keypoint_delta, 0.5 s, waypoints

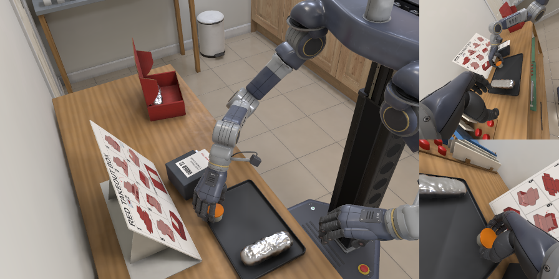R -36 880 649, 0 100 0, -47 0 -88, 47, tips 16 17 124, 21 79 126, 4 78 125, -13 77 122, -28 78 109. L 252 724 451, -18 98 9, 88 21 -44, 50, tips 15 -15 125, 21 -79 125, 4 -80 125, -12 -80 122, -27 -82 109. Base. Camera 916, -4 67 74, 100 6 0

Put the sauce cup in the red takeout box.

R500500500490500482510500518t501514498i500491499m500495500r500492500l500493500 L500500500504501498496499502t500500500i501500501m500501500r500500500l500499500 B500500500
